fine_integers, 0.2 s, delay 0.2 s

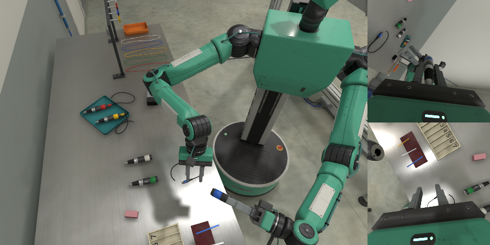R 665 -272 163, 39 10 -92, 25 -97 0, 34. L 733 -139 232, -18 -98 1, 41 -7 91, 25. Camera 999 -200 936, -57 -19 -80, -31 95 0
66492,-27232,16302,-30015,-3873,-6243,3410,73324,-13940,23181,15706,1980,-4772,2493

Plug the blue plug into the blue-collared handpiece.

64677,-28033,13790,-30845,712,-6358,3410,73328,-13917,23214,15687,1964,-4761,26
